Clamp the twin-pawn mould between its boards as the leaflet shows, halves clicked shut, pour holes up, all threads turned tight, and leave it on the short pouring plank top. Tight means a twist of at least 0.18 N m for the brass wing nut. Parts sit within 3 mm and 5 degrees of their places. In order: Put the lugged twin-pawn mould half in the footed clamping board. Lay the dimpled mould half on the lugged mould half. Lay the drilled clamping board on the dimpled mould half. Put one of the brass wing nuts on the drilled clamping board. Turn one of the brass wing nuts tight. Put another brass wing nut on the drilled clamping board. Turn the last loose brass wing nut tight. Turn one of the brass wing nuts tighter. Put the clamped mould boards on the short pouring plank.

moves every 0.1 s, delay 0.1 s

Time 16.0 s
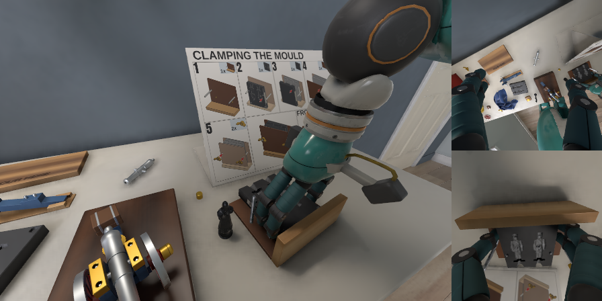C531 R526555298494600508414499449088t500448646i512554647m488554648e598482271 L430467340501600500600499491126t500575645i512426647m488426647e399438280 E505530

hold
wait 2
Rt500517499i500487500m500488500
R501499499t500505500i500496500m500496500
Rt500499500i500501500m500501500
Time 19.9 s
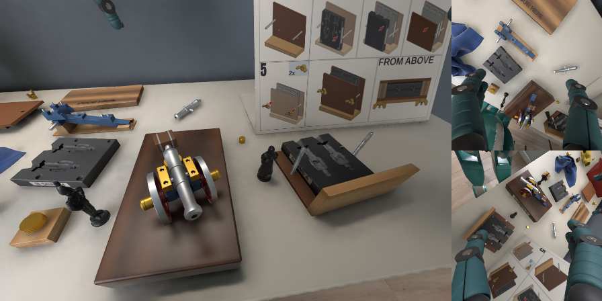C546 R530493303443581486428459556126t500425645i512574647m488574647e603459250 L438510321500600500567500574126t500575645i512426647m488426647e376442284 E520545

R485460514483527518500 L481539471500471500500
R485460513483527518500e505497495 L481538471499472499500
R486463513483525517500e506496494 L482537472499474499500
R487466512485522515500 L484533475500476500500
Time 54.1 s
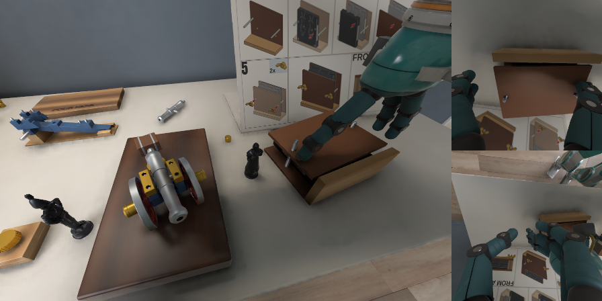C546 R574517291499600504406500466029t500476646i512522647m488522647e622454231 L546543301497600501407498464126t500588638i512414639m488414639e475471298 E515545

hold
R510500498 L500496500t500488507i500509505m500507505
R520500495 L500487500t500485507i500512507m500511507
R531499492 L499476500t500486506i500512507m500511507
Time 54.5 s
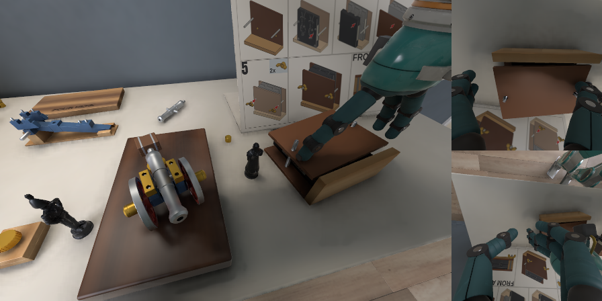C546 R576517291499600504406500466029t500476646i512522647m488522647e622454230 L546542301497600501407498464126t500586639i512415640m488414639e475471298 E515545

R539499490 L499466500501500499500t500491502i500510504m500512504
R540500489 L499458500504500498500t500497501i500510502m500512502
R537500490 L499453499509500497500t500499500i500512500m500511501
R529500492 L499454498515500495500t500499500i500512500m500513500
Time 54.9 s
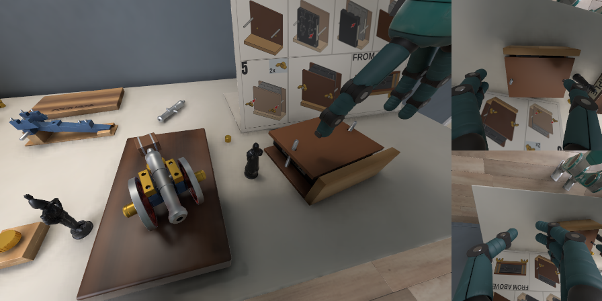C546 R591517287499600504406500466029t500476646i512522647m488522647e626453219 L546528301499600505407501464124t500571645i512429647m488430646e472462299 E515545

R520500494 L498460498518500493500t500495500i500511500m500512500
R511500497 L498470498516500494500t500489500i500512500m500512500
L499479499512500496500t500489500i500512500m500512500
L500489499506500498500t500490500i500512500m500512500
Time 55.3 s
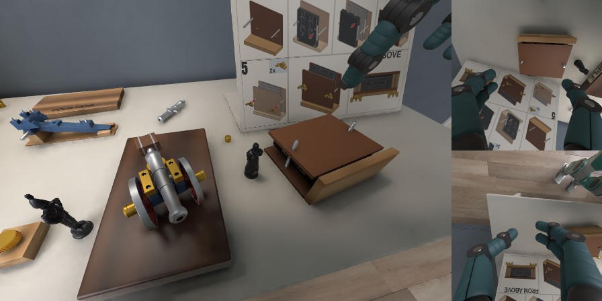C546 R601516284499600504406500466029t500476646i512522647m488522647e628451213 L546511300508596528408518466105t500566646i512444647m488444646e469449300 E515545

Lt500492500i500512500m500512500
Lt500492500i500512500m500512500
Lt500491500i500505500m500505500
L500500500t500490500i500505500m500505500
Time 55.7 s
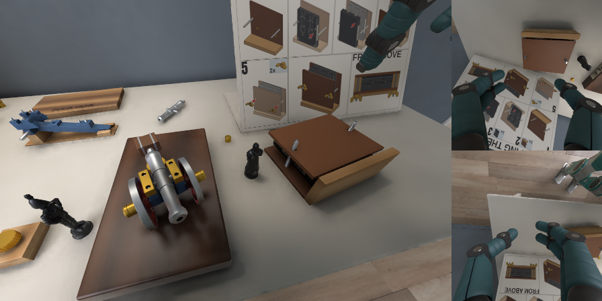C546 R601517284499600504406500466029t500476646i512522647m488522647e628451213 L546508300510594533408522467079t500555646i512458647m488458646e469446300 E515545

Lt500490500i500504500m500504500
Lt500490500
Lt500501500i500501500m500501500 B500501501
Lt500497500i500505500m500505500 B499504505
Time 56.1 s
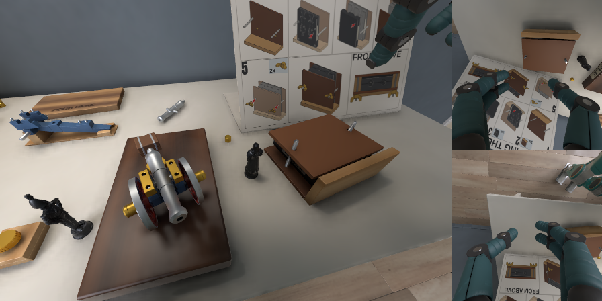C546 R601516284499600504406500466029t500476646i512522647m488522647e628451213 L546508300510594533408521467062t500543646i512463647m488463646e469446300 E515545

Lt500497500i500501500m500501500 B497508511
B495512517
Lt500499500 B494516523
Lt500497500i500499500m500499500 B492520528
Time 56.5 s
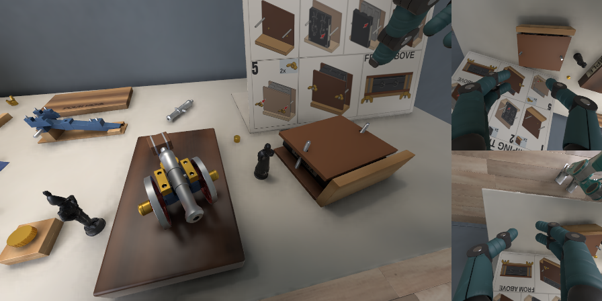C546 R601517284499600504406500466029t500476646i512522647m488522647e628451213 L546508300510594533408521467057t500540646i512465647m488465647e468446300 E515545

Lm500499500 B491524533
R499500500 B490527537
B489530541
B488532544
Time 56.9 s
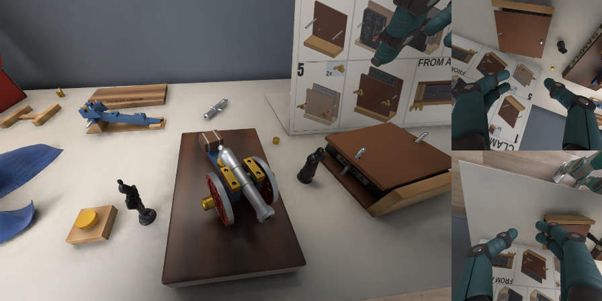C546 R601517284499600504406500466029t500476646i512522647m488522647e628451213 L546508300510594533408521467056t500537646i512465647m488465647e468446300 E515545

B487534547
B486535549
B485536551
B485537552
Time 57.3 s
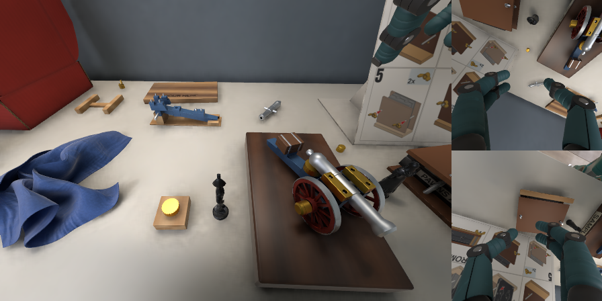C546 R601517284499600504406500466029t500476646i512522647m488522647e628451213 L546508300510594533408521467055t500537646i512465647m488464647e468446300 E515545

B485537552
B485537551
B486536550
B486535548
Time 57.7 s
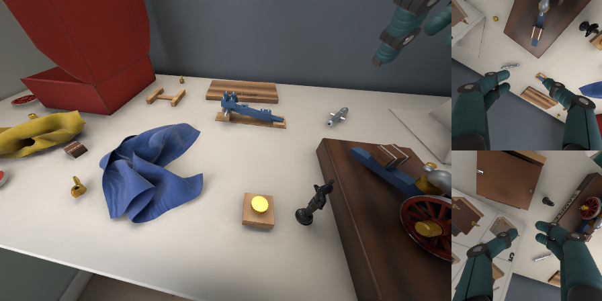C546 R601517284499600504406500466029t500476646i512522647m488522647e628451213 L546508300510594533408521467055t500537646i512465647m488464647e469446300 E515545

B487533546
B488531543
B489528539
B490525535
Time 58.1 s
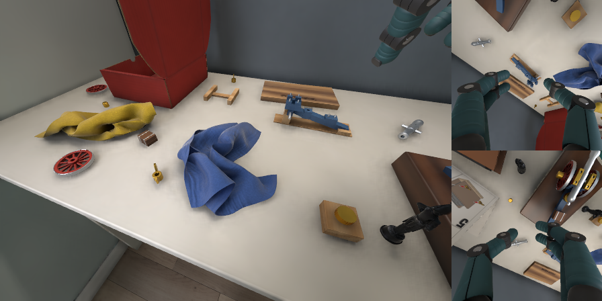C546 R601516284499600504406500466029t500476646i512522647m488522647e628452213 L546508300510594533408522467055t500537646i512465647m488464647e469446300 E515545

B492522531
B493518526
B495514520
B496511514
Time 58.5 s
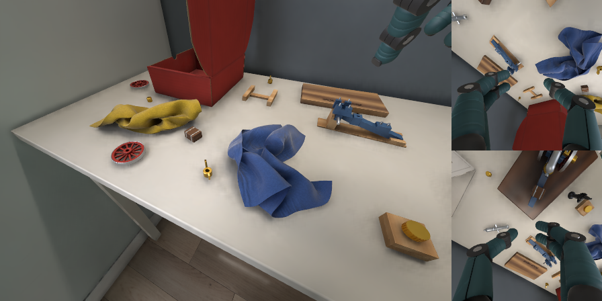C546 R601516284499600504406501466029t500476646i512522647m488522647e628452213 L546508300510594533408522467055t500537646i512465647m488464647e469446300 E515545

B498507509
hold
hold
hold
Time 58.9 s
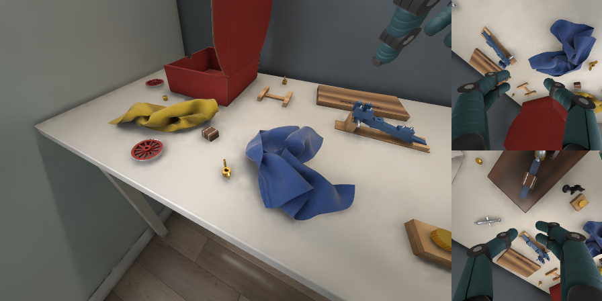C546 R601516284499600504406501466029t500476646i512522647m488522647e628452213 L546508300510594533408522467055t500537646i512465647m488464647e469446300 E515545

hold
hold
hold
hold
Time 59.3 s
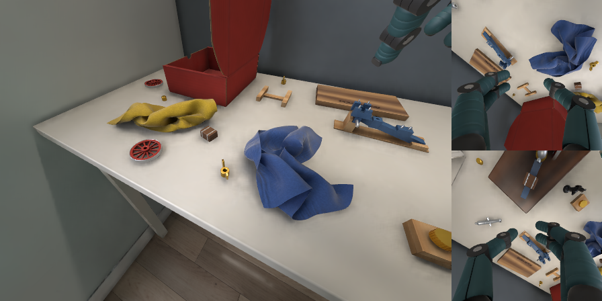C546 R601517284499600504406500466029t500476646i512522647m488522647e628452213 L546508300510594533408521467055t500537646i512465647m488464647e469446300 E515545

R499501500 L499499501
R489503501 L493495504501497498500
R476505502500501500500 L485489509502494496500
R462508504499502500500 L476483515502491494500
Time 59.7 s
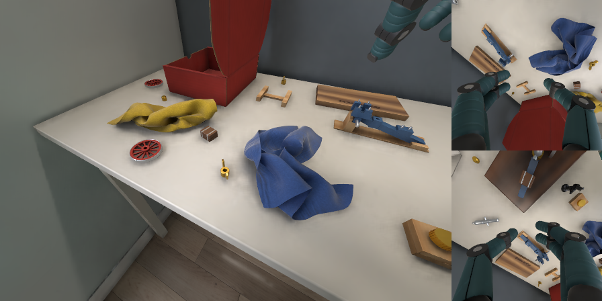C546 R597518285499600504406500466029t500476646i512522647m488522647e628452214 L544506302511593535409524465055t500537646i512465647m488464647e467446300 E515545

R452511505499502500500 L469479519503489492500
R448512505499502499500 L466476521504487491500
R447512504 L466475522504486491500
R447512504500502500500e483510538 L465475522504486491500
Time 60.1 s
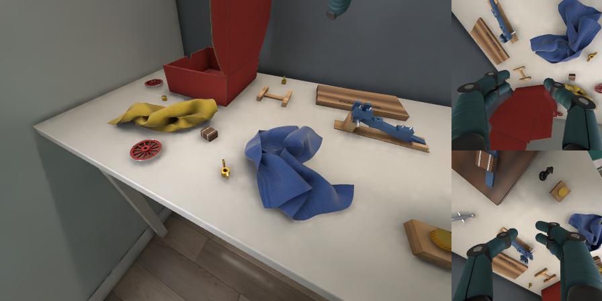C546 R577522287500600503405501469029t500476646i512522647m488522647e625456226 L530496310515589542421537451055t500537646i512465647m488464647e452441304 E515545

R447513504499502500500e479510539 L465475522504486491500
R447512505499502500500 L465475523504487492500
R447512505500502500500 L465474523504487492500
R447513505500502500500 L465476522503486491500
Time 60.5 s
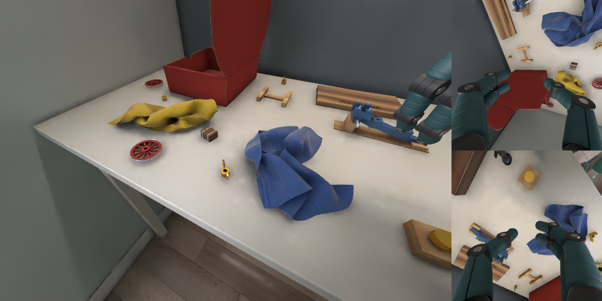C546 R553528289500600502404501471029t500476646i512522647m488522647e616462243 L515485320518584551438550440055t500537646i512465647m488464647e434437304 E515545

R447513505499502500500 L466475522504486491500
R447512505499502501500 L468477520504487492500
R447512505500502500500 L472480518503489493500
R447512504500503500500 L479484514502492494500
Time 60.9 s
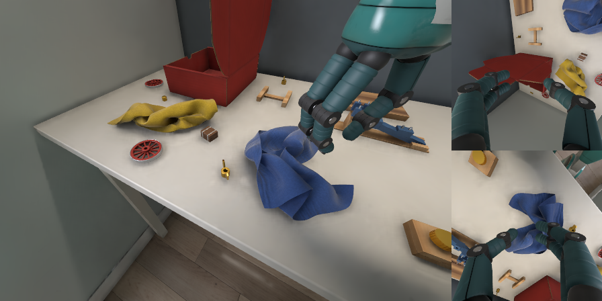C546 R530533291500600501403500475029t500476646i512522647m488522647e600468259 L500475329518579559458560432055t500537646i512465647m488464647e418434301 E515545

R447513504e455509525 L485488510502494496500
R450512505500502501500 L492494505
R455510504499502500500 L498498502501499500500
R465508503
